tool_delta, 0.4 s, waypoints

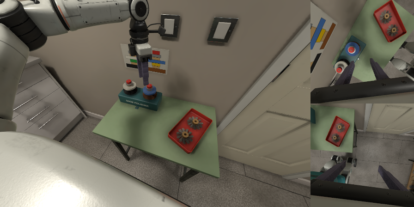R 383 173 34, 0 100 0, 93 0 -38, 128. L -57 295 436, 0 100 0, 38 0 -93, 61. Base. Head 22 48. Camera 546, 0 74 67, 100 0 0

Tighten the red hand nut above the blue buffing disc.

done
